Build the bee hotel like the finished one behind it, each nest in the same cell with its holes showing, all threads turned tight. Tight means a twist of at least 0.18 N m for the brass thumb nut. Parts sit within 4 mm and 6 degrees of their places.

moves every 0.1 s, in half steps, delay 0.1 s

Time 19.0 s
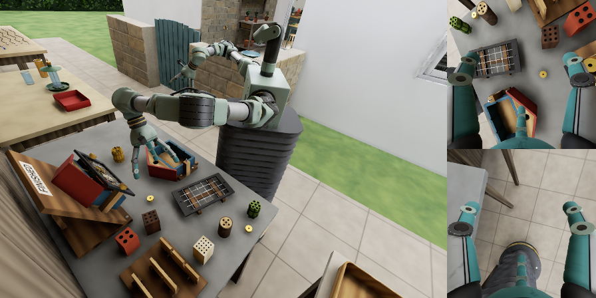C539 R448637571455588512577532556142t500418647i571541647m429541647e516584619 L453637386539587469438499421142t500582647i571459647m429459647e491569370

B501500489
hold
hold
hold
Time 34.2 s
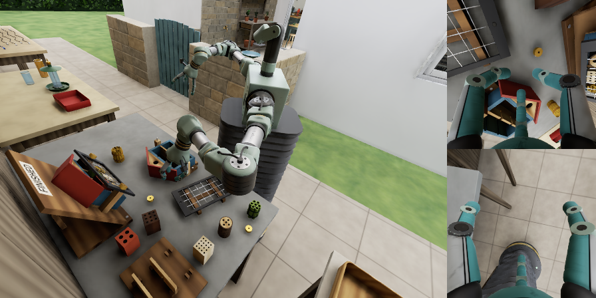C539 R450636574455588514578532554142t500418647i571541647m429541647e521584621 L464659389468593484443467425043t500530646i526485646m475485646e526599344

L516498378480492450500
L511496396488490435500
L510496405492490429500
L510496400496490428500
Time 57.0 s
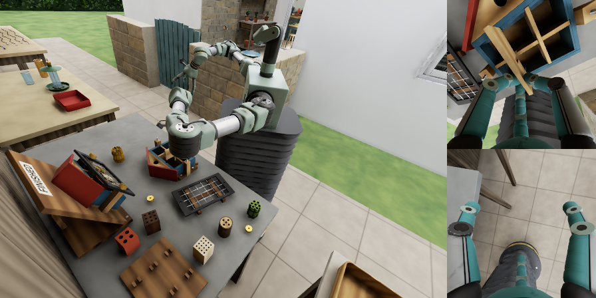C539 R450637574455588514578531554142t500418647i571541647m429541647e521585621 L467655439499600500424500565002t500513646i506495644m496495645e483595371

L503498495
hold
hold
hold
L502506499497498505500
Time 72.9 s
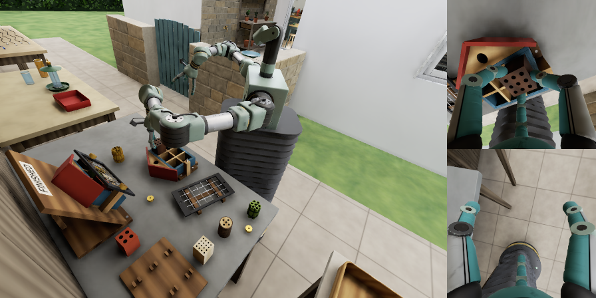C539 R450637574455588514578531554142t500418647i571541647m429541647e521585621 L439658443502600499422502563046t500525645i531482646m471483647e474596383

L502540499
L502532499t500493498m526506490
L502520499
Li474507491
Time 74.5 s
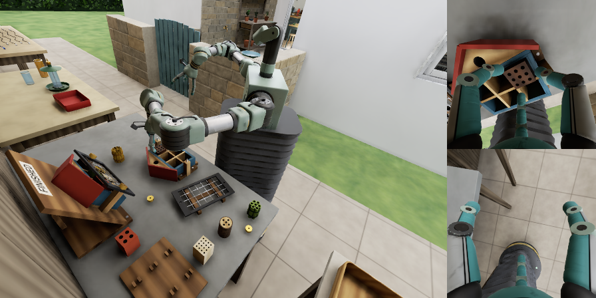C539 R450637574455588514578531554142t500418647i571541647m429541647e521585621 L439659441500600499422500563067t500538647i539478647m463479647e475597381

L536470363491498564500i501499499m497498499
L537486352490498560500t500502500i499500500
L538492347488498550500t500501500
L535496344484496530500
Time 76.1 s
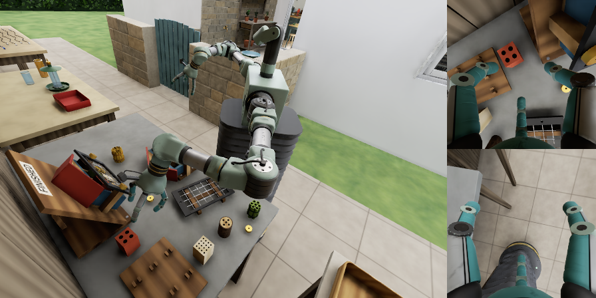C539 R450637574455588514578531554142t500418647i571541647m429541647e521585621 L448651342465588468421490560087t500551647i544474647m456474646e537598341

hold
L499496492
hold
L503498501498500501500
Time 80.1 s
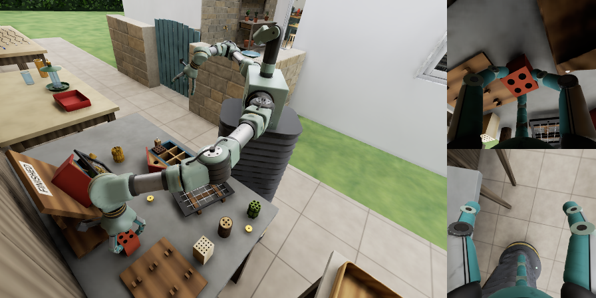C539 R450637574455588514578531554142t500418647i571541647m429541647e521585621 L440669330500600500419500558047t500527646i529484646m470484646e507599352

L502408506
L504372513
L512362538500502500500
L522376577
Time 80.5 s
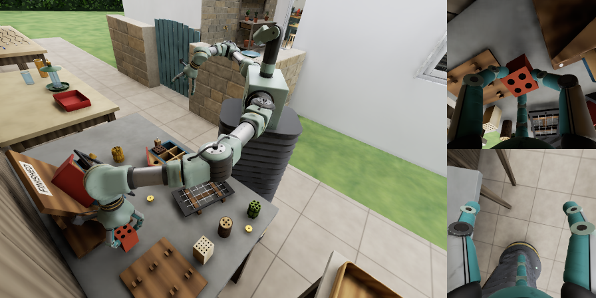C539 R450637574455588514578531554142t500418647i571541647m429541647e521585621 L439658331500600500419500558047t500527646i529484646m470484646e508595351

L533412618500504500500i477509491m524510491
L540448645
L544474658500504500500
L543488663
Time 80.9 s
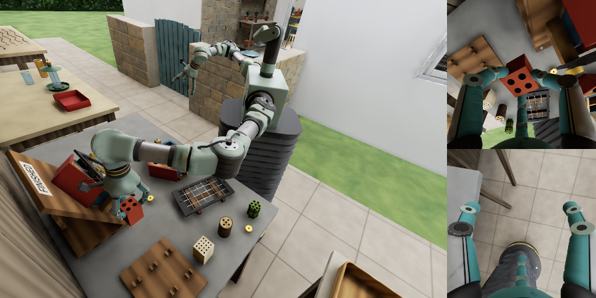C539 R450637574455588514578531554142t500418647i571541647m429541647e521585621 L443642346499600500420500560047t500526646i529484646m470483646e514590348

L544494664
L544498666502502499500
L544498666502504499500
L544498666e455492523
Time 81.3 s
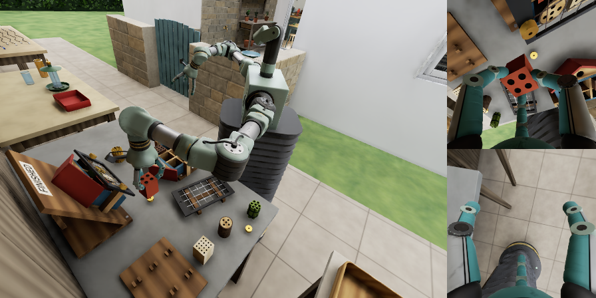C539 R450637574455588514578531554142t500418647i571541647m429541647e521585621 L449640372499600499420500561047t500526646i529484646m470483646e516590348

L544496666502504499500e443486531
L544498666
L542502661
L542508652502502499500
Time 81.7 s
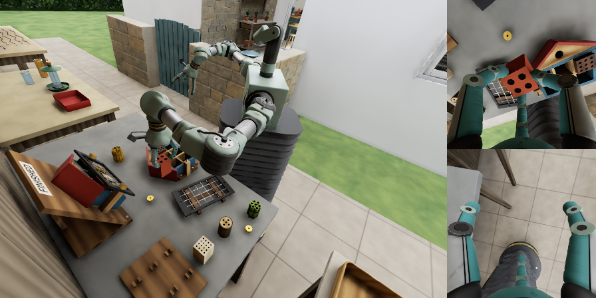C539 R450637574455588514578531554142t500418647i571541647m429541647e521585621 L456641402499600499422500562047t500526646i529484646m470483646e504589354

L535520625502502499500
L525536584i477508492m525509491
L514540546502502499500
L506530519
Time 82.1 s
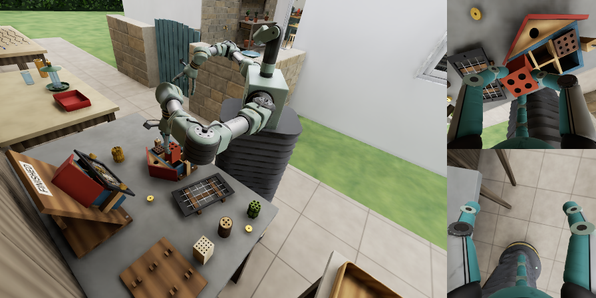C539 R450637574455588514578531554142t500418647i571541647m429541647e521585621 L461644421499600499423500563047t500526646i529483646m470483646e496589360

L504516507
L503504501t500487495i476509491
hold
hold
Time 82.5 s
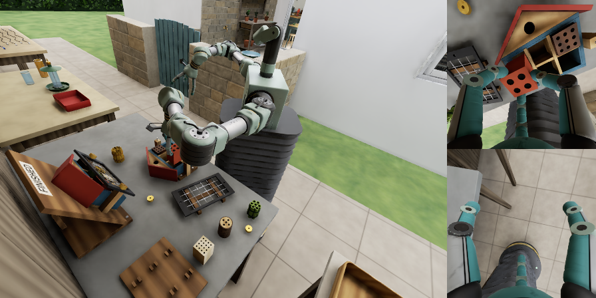C539 R450637574455588514578531554142t500418647i571541647m429541647e521585621 L462648423499600500423499564047t500525646i529483647m470482647e494592361

hold
hold
L501496497
L503496497
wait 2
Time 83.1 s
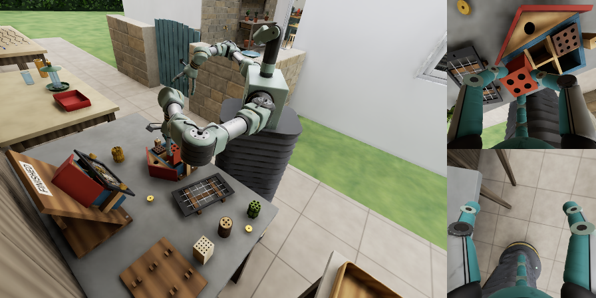C539 R450637574455588514578531554142t500418647i571541647m429541647e521585621 L462648423499600500423499564047t500525646i529483647m470482647e494592360

L502496499t500488495i475508490
hold
hold
L501506502497500499500
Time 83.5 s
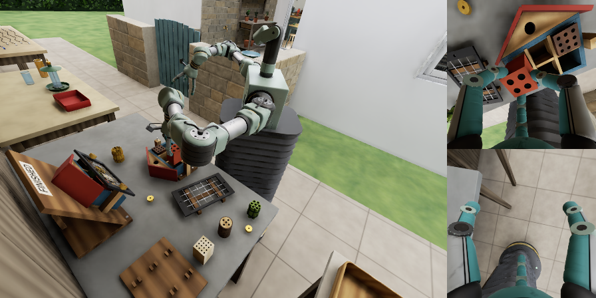C539 R450637574455588514578531554142t500418647i571541647m429541647e521585621 L462648423499600500423499564047t500525646i529482647m470482647e494592360

L501514502495500497500
L501522502
L501522502
L503526501
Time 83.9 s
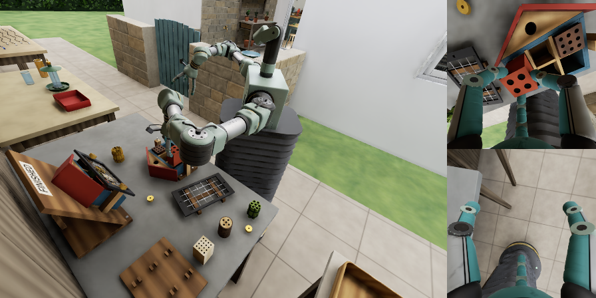C539 R450637574455588514578531554142t500418647i571541647m429541647e521585621 L461651423500600498423501564047t500525646i529482647m470482647e493593361

L503528501t500489496i476508491m525509490
L504536499
L502542499
L502546499
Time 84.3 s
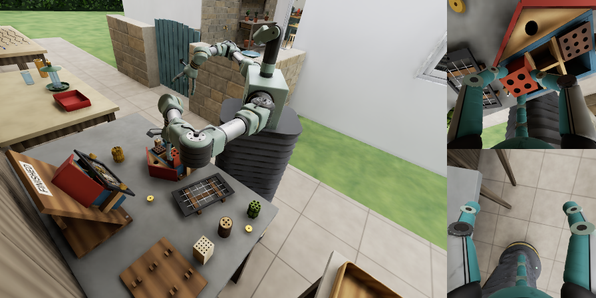C539 R450637574455588514578531554142t500418647i571541647m429541647e521585621 L461657423501600498423502564047t500525646i529482647m470482647e493595362

L502546499
L502540499
L502532499
L502518499500500500500
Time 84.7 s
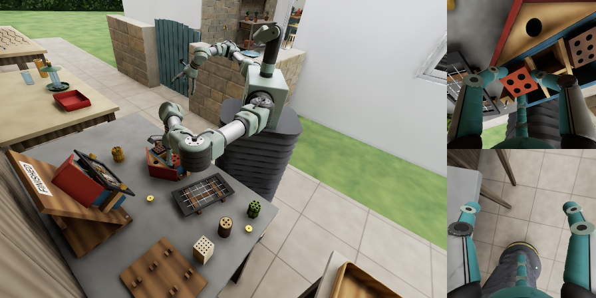C539 R450637574455588514578531554142t500418647i571541647m429541647e521585621 L461665423501600498423502564047t500525646i529482647m470482647e492599362

L503508501
hold
hold
hold
Lt500495498i487504496m513504496
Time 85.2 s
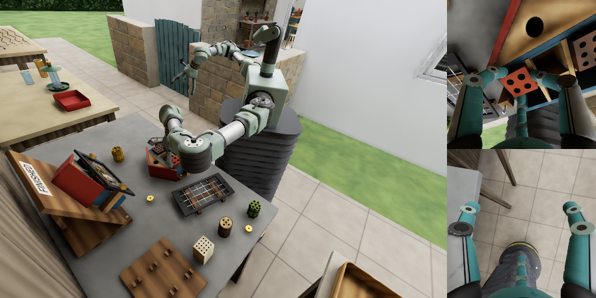C539 R450637574455588514578531554142t500418647i571541647m429541647e521585621 L461667423501600498423502564047t500525646i529482647m470482647e492601362

Lt500501500i499500500m501500500
L502494499t500502500i501499500m499499500
L502488499t500502500i502499500m498499500
L504470499t500503500i502498500m497498500
L499448498501500502500t500511501i506496500m494496500
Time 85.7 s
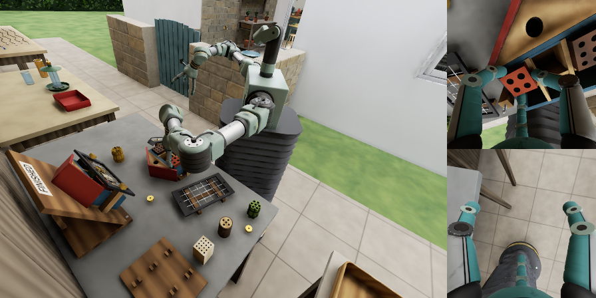C539 R450637574455588514578531554142t500418647i571541647m429541647e521585621 L461665423501600498423502564054t500528646i532481647m467481647e492600362

L486426496499502517500t500519501i513493500m487493500
L467416489496502535500t500521501i514493500m487493500
L445422486495504550500t500515500i509496500m492496500
L431432480495504556500m498499499
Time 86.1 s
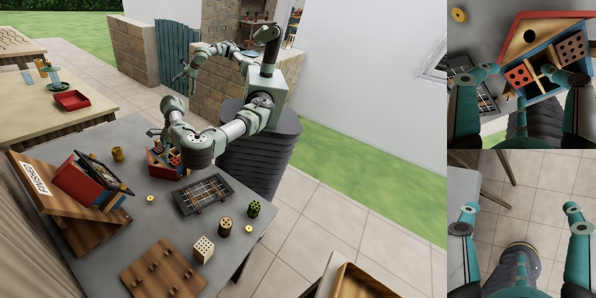C539 R450637574455588514578531554142t500418647i571541647m429541647e521585621 L458655422490599497424494564085t500548647i544474647m455474647e493596361

L417444478495504550500
L411452478494504542500
L418460480496504533500
L434470483496504528500
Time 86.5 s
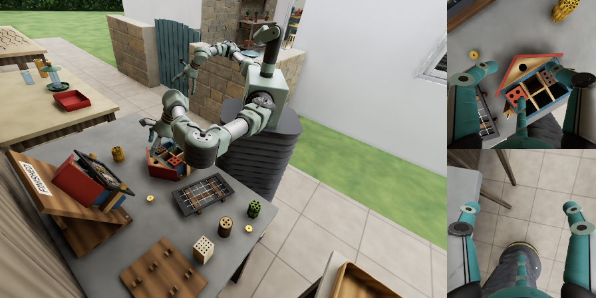C539 R450637574455588514578531554142t500418647i571541647m429541647e521585621 L444646419464593495429476566089t500553647i546474647m455474646e496593359

L461480489498502520500
L483488493
hold
hold
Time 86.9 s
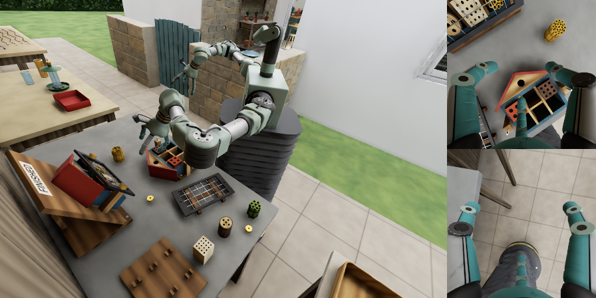C539 R450637574455588514578531554142t500418647i571541647m429541647e521585621 L436643417454589494433470568089t500553647i546474647m455474646e497592358

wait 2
B501498506
B502495516
B504492529
B506489540
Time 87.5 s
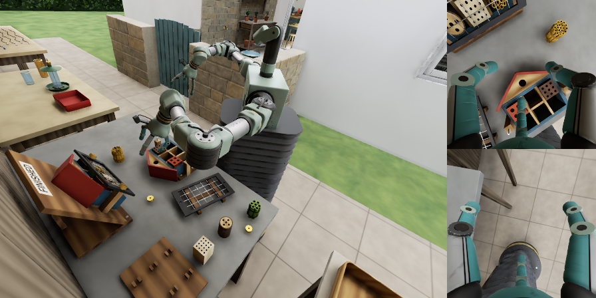C539 R448636573455588513577531555142t500418647i571541647m429541647e518585621 L438643415454589493432470566089t500553647i546474647m455474646e499592358

B509486551
L501498502 B510483560
B511481568
B512480574
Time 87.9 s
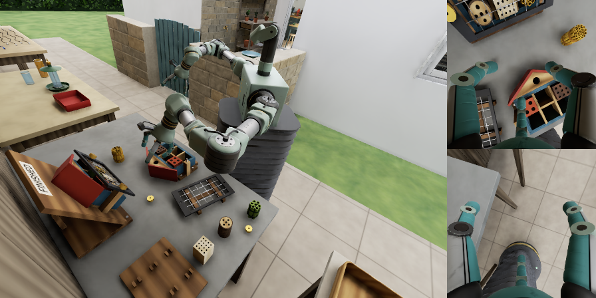C539 R434637561453588507569531565142t500418647i571541647m429541647e497585619 L445643404455589487423470557089t500553647i546474647m455474646e514592356

B513479579
B514478582
B514477584
B514477583
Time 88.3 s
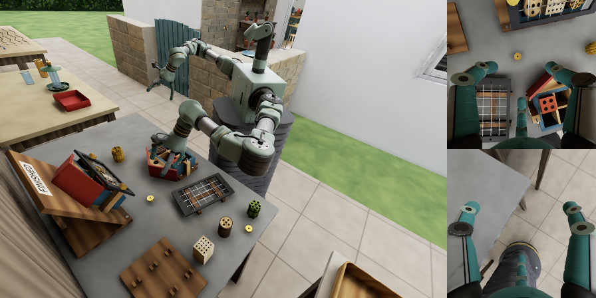C539 R416637540453588496553531579142t500418647i571541647m429541647e465585609 L461643388459589477413470538089t500553647i546474647m455474646e538592356

B513478580
B512480575
B511482568
B510484560
